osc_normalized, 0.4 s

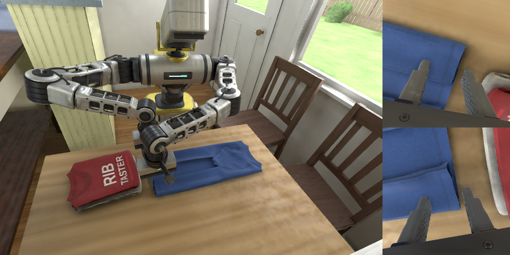R 336 -130 819, 3 5 -100, 11 -99 -5, 42. L 455 -118 818, -4 5 -100, 10 -99 -5, 42. Base. Camera 853 -151 1395, -74 23 -64, 23 97 9

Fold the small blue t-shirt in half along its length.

[0.000, -0.002, -0.105, 0.000, 0.000, 0.000, 0.24, 0.002, -0.003, -0.102, 0.000, 0.000, 0.000, 0.23, 0.000, 0.000, 0.000]
